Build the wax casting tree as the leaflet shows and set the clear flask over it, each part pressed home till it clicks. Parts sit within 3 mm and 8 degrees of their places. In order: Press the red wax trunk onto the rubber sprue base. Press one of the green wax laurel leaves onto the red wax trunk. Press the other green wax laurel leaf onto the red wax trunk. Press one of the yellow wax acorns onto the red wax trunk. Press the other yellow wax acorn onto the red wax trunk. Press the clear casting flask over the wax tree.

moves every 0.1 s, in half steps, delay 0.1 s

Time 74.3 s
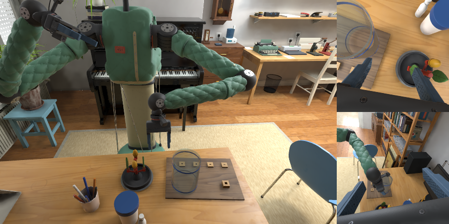C533 R428544426589537475491461408110e297615464 L491660411504592461401500489079e603604486

L595490481e545464552
L592490483e540464548
L575492486e529474537
L562494487
L542496492
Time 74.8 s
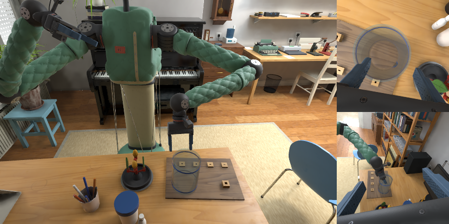C533 R428544426589537475491461408110e297616463 L518658405504592462401500488082e615595501

L527498495
L513498499
hold
L498500501
hold
hold
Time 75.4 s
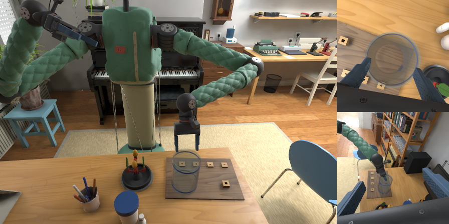C533 R428544426589537475491461408110e297615463 L523657404505592462401500488082e618593505

hold
L495500503
hold
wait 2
L498508497
L498520489
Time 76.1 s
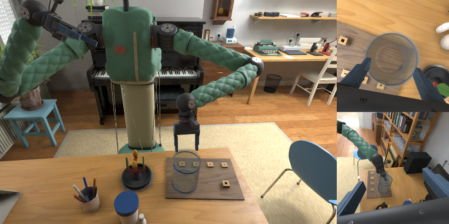C533 R428544426589537475491461408110e297615463 L523657404505592462401500488082e618593505

L498534485
L499544482
L499548487
L499542494
L499530498
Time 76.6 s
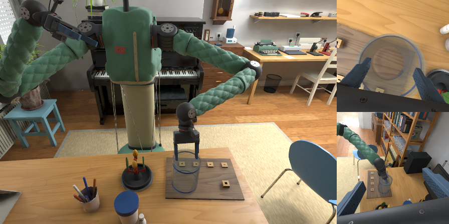C533 R428544426589537475491461408110e297615463 L523667400505592462401500488082e615597503

L500518500497500499528
L498510501
L498508501
hold
hold
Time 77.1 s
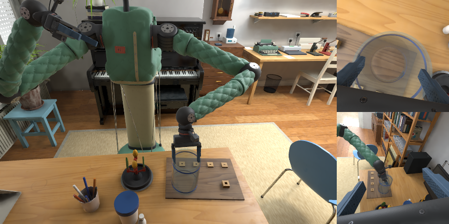C533 R428544426589537475491461408110e297615463 L523671399505592461401500488104e615599503

hold
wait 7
L497488502e495492487
L497470502e497484488
L492440502500502500500
L487420505500506500500
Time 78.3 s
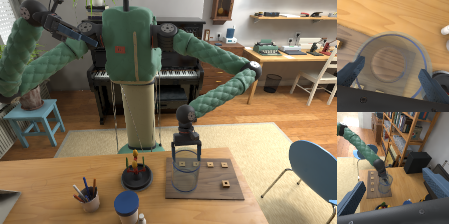C533 R428544426589537475491461408110e297615463 L523667399505592461401500488104e615598502

L475402505500508500500
L463398508500508500500
L453398507499510498500e489472465
L447402508497512499500e483470459
L438404509498512501500
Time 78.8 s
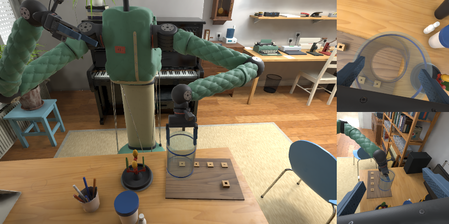C533 R428544426589537475491461408110e297615464 L515642401502592461400500496104e615591499

L428414512498512501500
L415432513498514501500
L402450516500514500500
L395472518500512500500e441502421
L389484517497512499500e436504419
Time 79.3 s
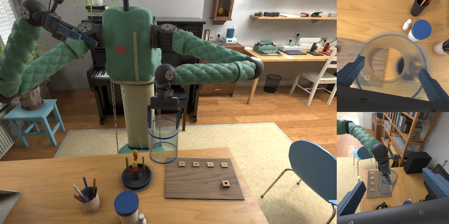C533 R428544426589537475491461408110e297615463 L493624404497592461400500508104e608587486

L392496518497510499500e431512422
L399504518498506501500e429514428
L411508518500504500500
L429506514
L450504509
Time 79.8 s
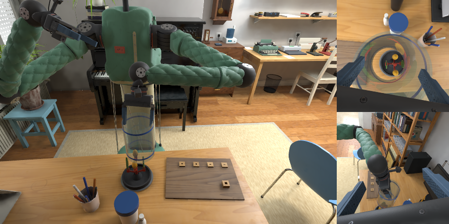C533 R428544426589537475491461408110e297615463 L467624407495592461401501514104e591589467

L467504508
L485502506
L496500505
hold
hold
hold
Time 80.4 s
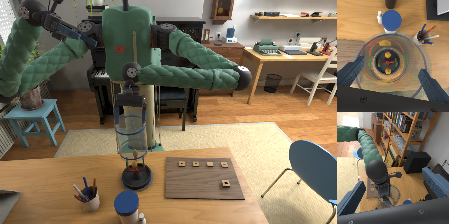C533 R428544426589537475491461408110e297615463 L461625408495592461401500514104e584591462

L501498502
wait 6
L502514503
L502534503499502503500
L502560503
L504580502
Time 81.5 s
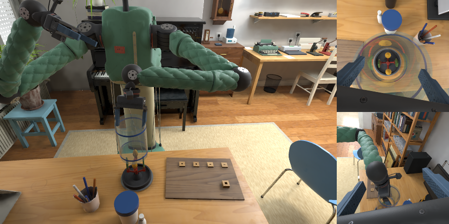C533 R428544426589537475491461408110e297615463 L461628408494592460401500515104e585593463

L502596503e497542511
L502606503e494542510
L500598504
L500584504
L499562503
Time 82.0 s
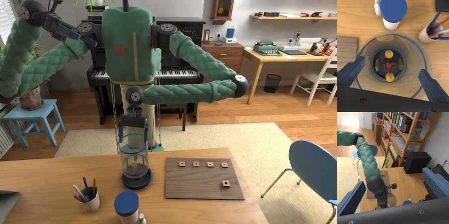C533 R428544426589537475491461408110e297615463 L461653408493592460401499515104e586605467

L500546504
L500532504
L501522502
L501514502
L501512502
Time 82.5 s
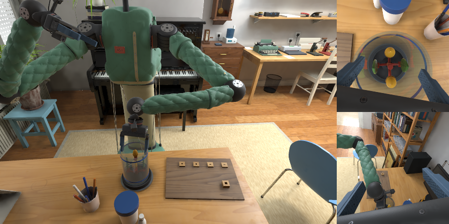C533 R428544426589537475491461408110e297615463 L461665408493592460401499515104e585611469

hold
hold
hold
L500510504
L502520503e494502497
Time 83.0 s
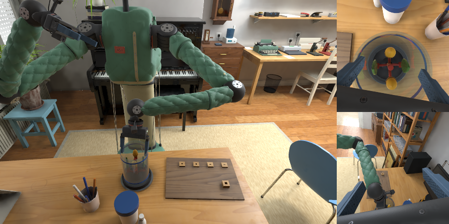C533 R428544426589537475491461408110e297615463 L461667408493592460401499515104e585612469

L501526502e494502497
L501526502
L501530502
hold
L501520502
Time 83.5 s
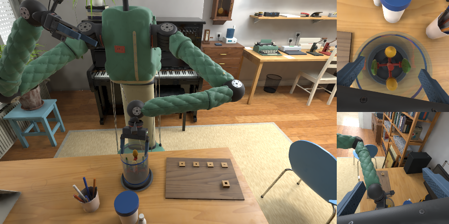C533 R428543427589537475491461408110e297615464 L461669408494592460401500515104e584612469

L501508502
L501504502
hold
hold
hold
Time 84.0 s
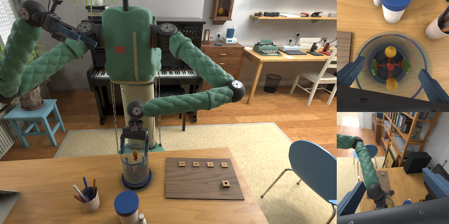C533 R428544426589537475491461408110e297616463 L461669408494592460401500515104e585612469

L501500502
L501494502
hold
hold
hold
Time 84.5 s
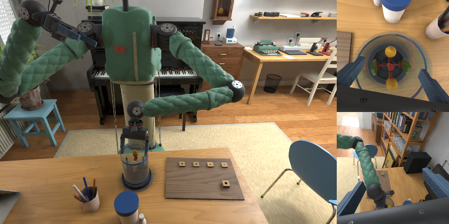C533 R428544426589537475491461408110e297615463 L461669408494592460401500515104e585612469

L501496502500500500490
L501498502500500500490
L501500502500500500490
L501502502500500500492
hold
hold
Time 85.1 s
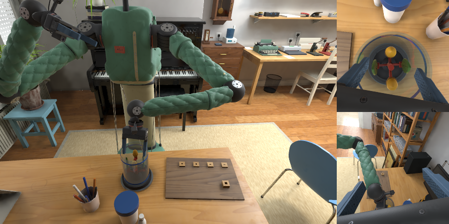C533 R428544426589537475491461408110e297615464 L462669408494592460401500515088e585612469

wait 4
L504502502
hold
hold
hold
L499488503
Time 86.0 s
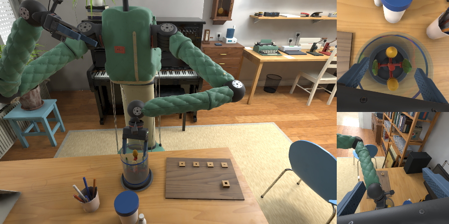C533 R428544426589537475491461408110e297615464 L462669408494592460401500515088e585612469

L499472503
L501456502
L503446505
L503446517e504472491
L503456533e510476497
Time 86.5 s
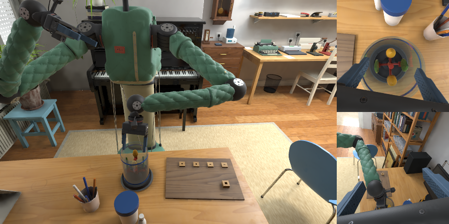C533 R428544426589537475491461408110e297615464 L462660409494592460401500515088e586608469

L507462551e515482505
L511464566e519486512
L512468567e516488511
L509476558e514488508
L506484541e508494505
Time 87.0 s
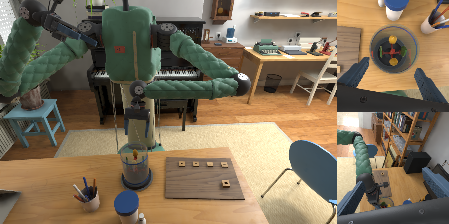C533 R428544426589537475491461408110e297615463 L464649422494591460401500515088e590603471

L505490527e505498504
L502496515e503498501
hold
L499500503
hold
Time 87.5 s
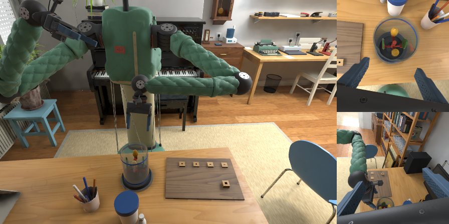C533 R428544426589537475491461408110e297615463 L465646428494592460401500515088e592602472

hold
hold
hold
hold
hold
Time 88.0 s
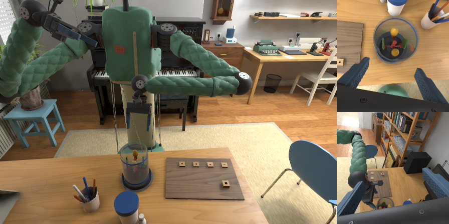C533 R428544426589537475491461408110e297615463 L465646428494592460401500515088e592602472

hold
hold
hold
hold
hold
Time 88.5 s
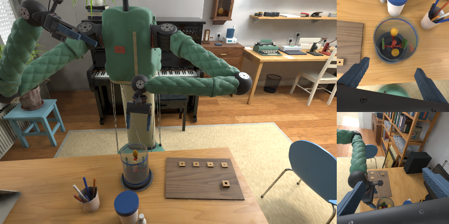C533 R428544426589537475491461408110e297615463 L465646428494592460401500515088e592602472

done
